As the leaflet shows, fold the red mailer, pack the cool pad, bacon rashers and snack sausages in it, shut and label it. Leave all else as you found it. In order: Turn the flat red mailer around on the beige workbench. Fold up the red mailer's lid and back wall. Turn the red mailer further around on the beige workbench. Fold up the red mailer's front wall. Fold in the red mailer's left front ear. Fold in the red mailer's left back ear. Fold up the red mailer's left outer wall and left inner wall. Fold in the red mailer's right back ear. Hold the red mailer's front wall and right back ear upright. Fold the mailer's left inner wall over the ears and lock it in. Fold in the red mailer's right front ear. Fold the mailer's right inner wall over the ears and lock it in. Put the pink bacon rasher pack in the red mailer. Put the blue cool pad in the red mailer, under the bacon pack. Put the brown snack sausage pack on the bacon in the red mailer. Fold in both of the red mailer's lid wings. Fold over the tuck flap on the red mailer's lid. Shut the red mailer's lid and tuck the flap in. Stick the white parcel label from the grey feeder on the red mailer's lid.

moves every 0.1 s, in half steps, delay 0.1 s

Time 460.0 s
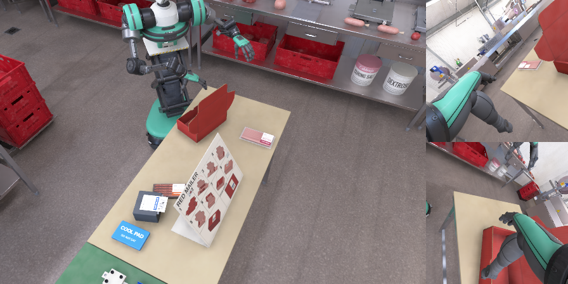C550 R475792594505599486593500536096t515478618i521615619m504616620r487616616l472613596e389779632 L550773642520591465452541577096t515516621i521392623m504390624r488389619l472392600e537786749

B481551467
B482550468
B482549469
B483547471
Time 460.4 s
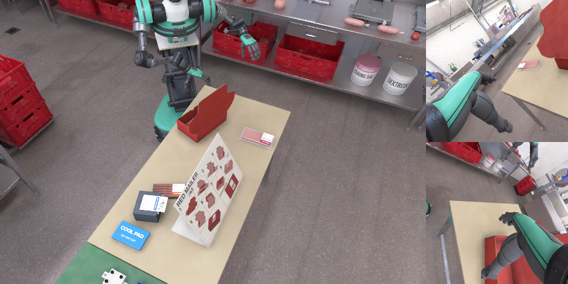C550 R480792604504599486596500528096t515478618i521615619m504616620r487616616l472613596e398779650 L559773645517591463459541582096t515516621i521392623m504390624r488389619l472392600e556786753

B484544472
B485542473
B485540475
B486538477
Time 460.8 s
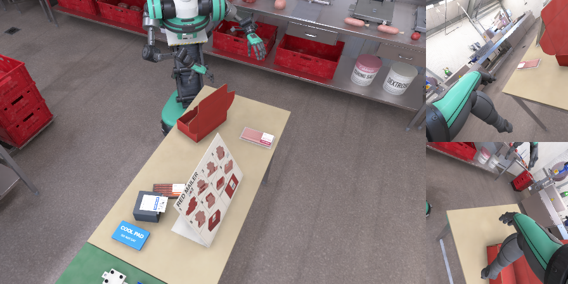C550 R485792612503599486598500520096t515478618i521615619m504616620r487616616l472613596e407779664 L567773647514591462465541585096t515516621i521392623m504390624r488389619l472392600e572786755

B487534478
B488531480
B489528482
B491525484
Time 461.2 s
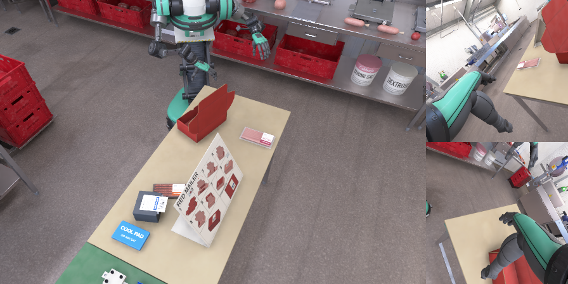C550 R490792618502599486599500514096t515478618i521615619m504616620r487616616l472613596e415779674 L573773648511591461470541586096t515516621i521392623m504390624r488389619l472392600e585786755

B492522486
B493518489
B494515491
B496511493
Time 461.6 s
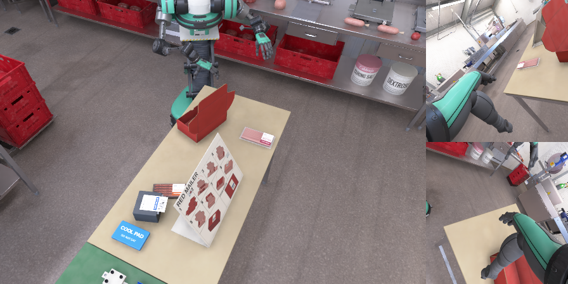C550 R492792622501599486599500511096t515478618i521615619m504616620r487616616l472613596e419779680 L577773649510591461473541587096t515516621i521392623m504390624r488389619l472392600e592786755

B497507495
B498503498
B500503499
B504506500
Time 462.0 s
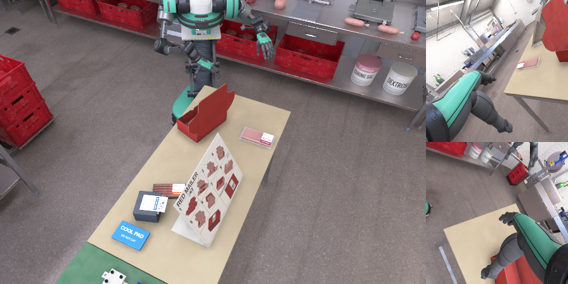C550 R493792622501599486600500510096t515478618i521615619m504616620r487616616l472613596e421779682 L578773649510591461474541588096t515516621i521392623m504390624r488389619l472392600e594786755

B507510500
B510515500
B513521500
B516526500
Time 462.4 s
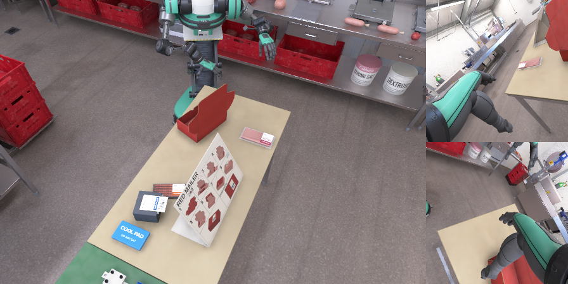C550 R499792619501599486600500510096t515478618i521615619m504616620r487616616l472613596e427779678 L584773645510591461474541588096t515516621i521392623m504390624r488389619l472392600e601786752

B518530500
B521535500
B525540500
B527544500
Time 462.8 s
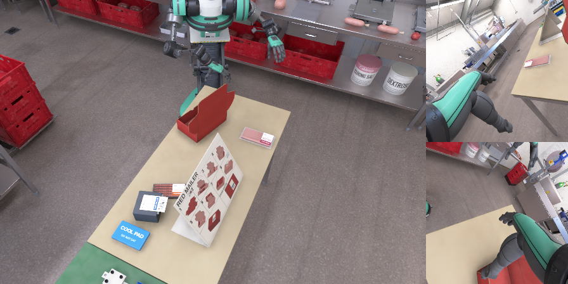C550 R513792612501599485600500510096t515478618i521615619m504616620r487616616l472613596e442779671 L598773638510591460474541588096t515516621i521392623m504390624r488389619l472392600e615786744

B529547500
B531551500
B534554500
B535557500
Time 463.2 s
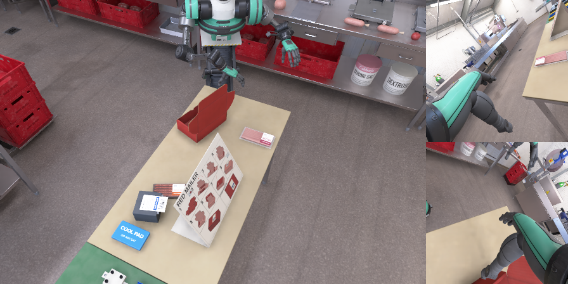C550 R535792601501599486600500510096t515478618i521615619m504616620r487616616l472613596e463779660 L620773627510591460474541588096t515516621i521392623m504390624r488389619l472392600e637786733

R502500499 B537560500
B538562500
B539564501
B540565501
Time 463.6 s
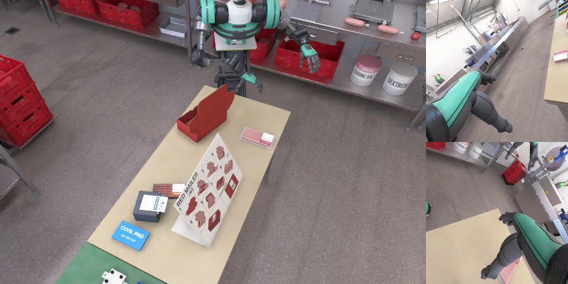C550 R562792587501599486599500510096t515478618i521615619m504616620r487616616l472613596e490779647 L647773613510591461474541588096t515516621i521392623m504390624r488389619l472392600e663786720

B541566500
B541567500
B541567500
B541567500
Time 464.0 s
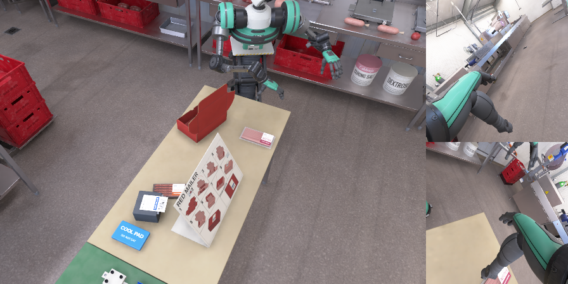C550 R591792572501599486599500510096t515478618i521615619m504616620r487616616l472613596e518779632 L676773599510591461474541588096t515516621i521392623m504390624r488389619l472392600e692786705

B541566500
B540565500
B539563500
B538561500
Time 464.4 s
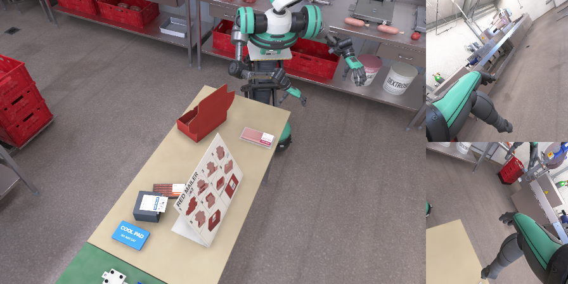C550 R619792558501599486599500510096t515478618i521615619m504616620r487616616l472613596e546779617 L704773584510591461474541588096t515516621i521392623m504390624r488389619l472392600e720786691

B536559500
B534556500
B533553500
B531550500
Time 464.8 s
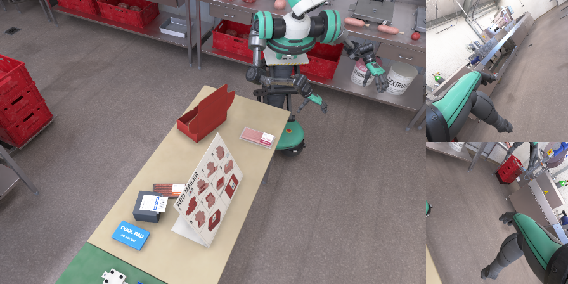C550 R643792546501599486599500510096t515478618i521615619m504616620r487616616l472613596e571779605 L728773572510591461474541588096t515516621i521392623m504390624r488389619l472392600e744786678

B529547500
B526542500
B523538500
B520534500
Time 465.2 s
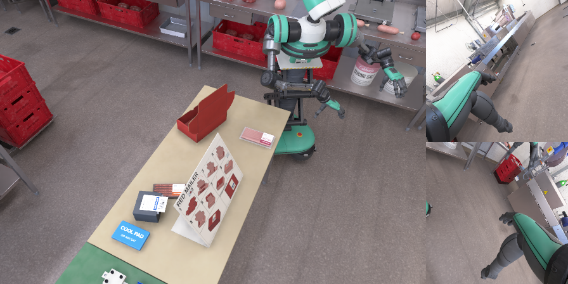C550 R662793536501599486599500510096t515478618i521615619m504616620r487616616l472613596e590779596 L747773562510591461474540588096t515516621i521392623m504390624r488389619l472392600e763786669

B518529500
B515524500
B512519500
B509514500
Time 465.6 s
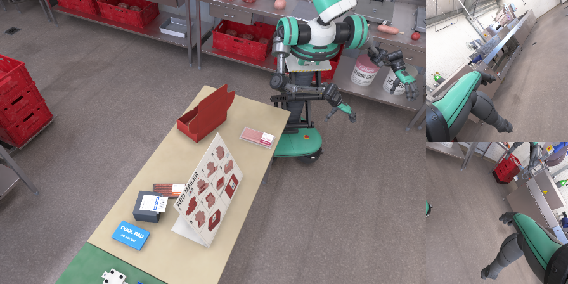C550 R673793530501599486599500510096t515478618i521615619m504616620r487616616l472613596e600779590 L758773557510591461474540588096t515516621i521392623m504390624r488389619l472392600e774786663

B506509501
B502504500
B502503497
B504505492
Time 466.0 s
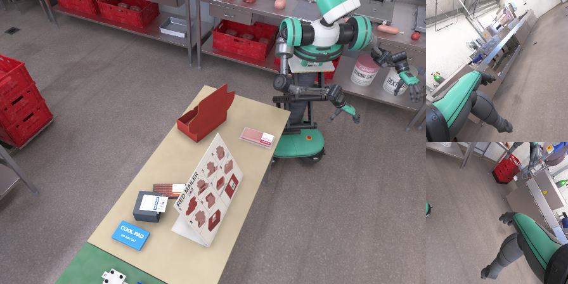C550 R675792529501599486600500510096t515478618i521615619m504616620r487616616l472613596e603779589 L760773555510591461474541588096t515516621i521392623m504390624r488389619l472392600e777786662

B508509485
B511513479
B515517473
B518520467
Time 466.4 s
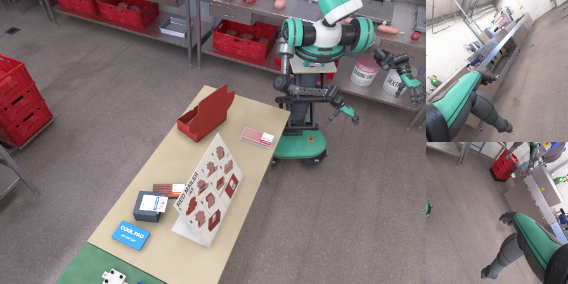C550 R673792525500599485600500504096t515478618i521615619m504616620r487616616l472613596e604779588 L759773546508591460479541589096t515516621i521392623m504390624r488389619l472392600e782786651

B521524460
B524528454
B527531449
B531533444
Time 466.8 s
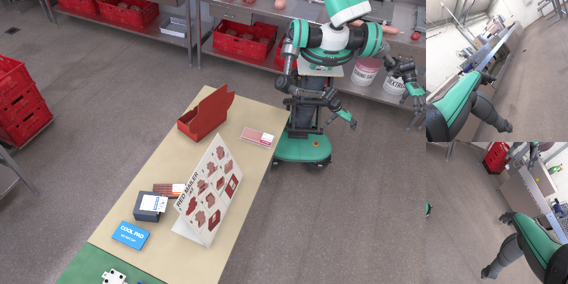C550 R666792516499599485600500492096t515478618i521615619m504616620r487616616l472613596e606779587 L755773526502591459491541591096t515516621i521392623m504390624r488389619l472392600e790786628

B534537439
B537539434
B539542430
B541544426
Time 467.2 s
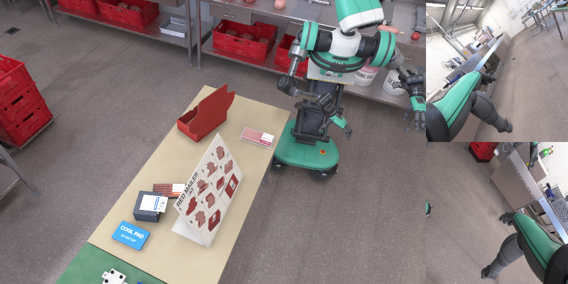C550 R655792504496599486596500473096t515478618i521615619m504616620r487616616l472613596e609779585 L744773497495591460508541591096t515516621i521392623m504390624r488389619l472392600e797786591

B543546422
B545547419
B547549417
B548551415
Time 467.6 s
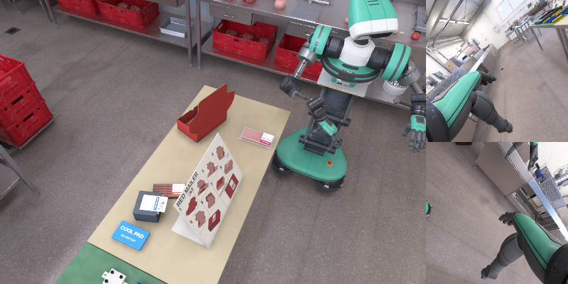C550 R638792492493599487588500452096t515478618i521615619m504616620r487616616l472613596e612779582 L723773466486591462528541587096t515516621i521392623m504390624r488389619l472392600e797786544

B549552413
B550552411
B551552410
B551553409
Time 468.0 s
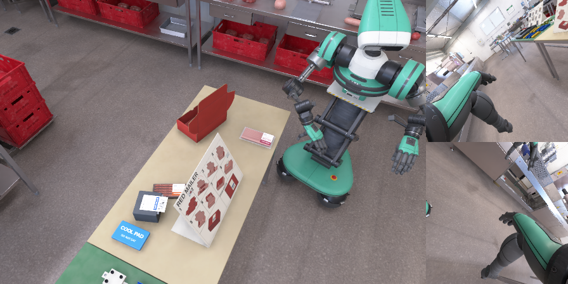C550 R618792484490599490573500432096t515478618i521615619m504616620r487616616l472613596e615779578 L694773437477591467549541577096t515516621i521392623m504390624r488389619l472392600e784786495

B551553409
B551553410
B551552411
B550552412
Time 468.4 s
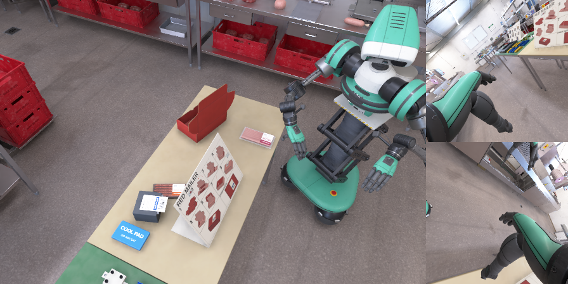C550 R595792481487599493553500415096t515478618i521615619m504616620r487616616l472613596e616779573 L656773417469591474567541562096t515516621i521392623m504390624r488389619l472392600e758786449

B549551414
B547549416
B545547419
B543546422
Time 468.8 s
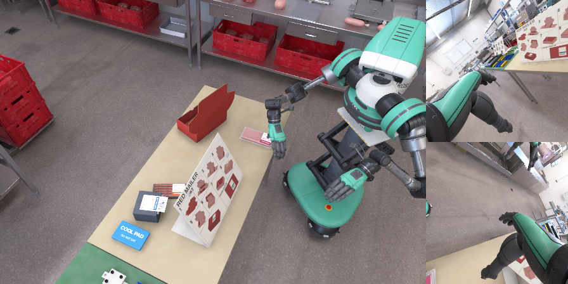C550 R573792484486599496531500405096t515478618i521615619m504616620r487616616l472613596e616779568 L617773407464591482580540544096t515516621i521392623m504390624r488389619l472392600e725786414

B542545426
B540542429
B537540433
B534537438
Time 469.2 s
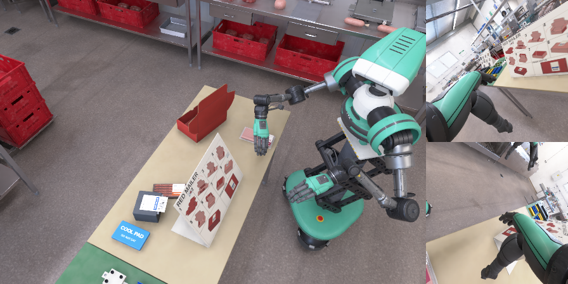C550 R556792491486599499511500401096t515478618i521615619m504616620r487616616l472613596e615779564 L583773406461591490587540527096t515516621i521392623m504390624r488389619l472392600e690786391

B531534443
B528531448
B525528454
B522525460
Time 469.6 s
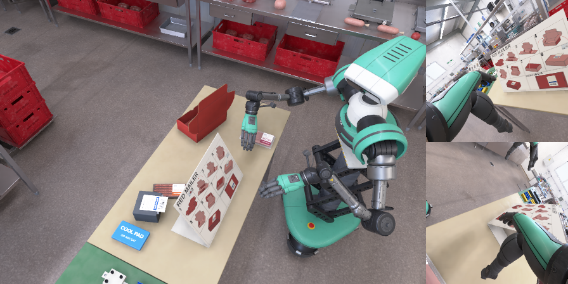C550 R545792498486599501496500400096t515478618i521615619m504616620r487616616l472613596e614779561 L558773410460591496591540513096t515516621i521392623m504390624r488389619l472392600e662786379

B518521466
B515518471
B512514477
B509510484
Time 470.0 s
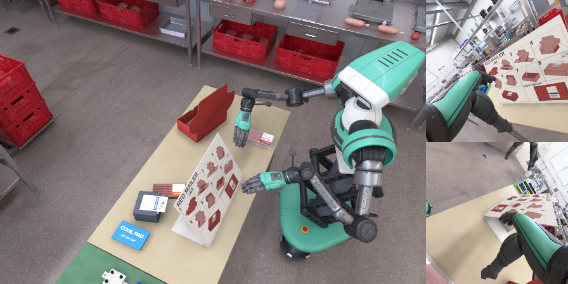C550 R539792503486599502487500401096t515478618i521615619m504616620r487616616l472613596e613779560 L545773414459591499591541505096t515516621i521392623m504390624r488389619l472392600e645786374

B505506491
hold
hold
hold
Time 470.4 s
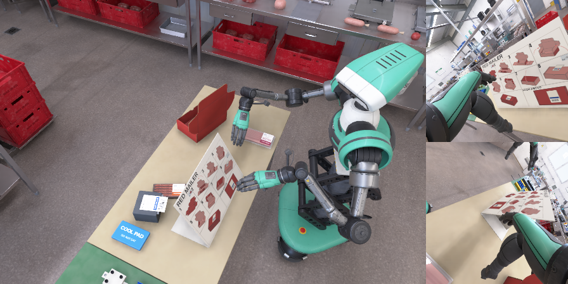C550 R538792504486599502485500401096t515478618i521615619m504616620r487616616l472613596e613779559 L542773415459591500591541504096t515516621i521392623m504390624r488389619l472392600e642786373

hold
hold
R533510534499510494500
R568520571496520490500
